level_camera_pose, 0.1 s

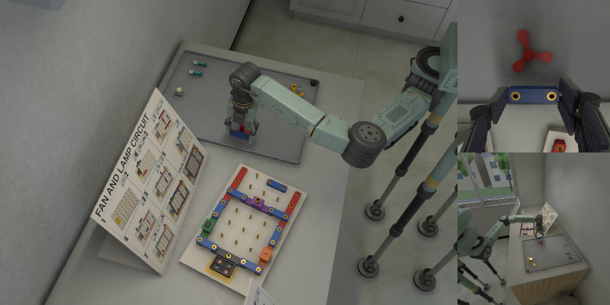R 72 1171 907, 0 100 0, 95 0 -30, 64. Base. Camera 1227, 2 82 58, 100 -3 0
R518793477500600500595500470064 B500500500

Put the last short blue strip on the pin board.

R519792476500600500595500470056
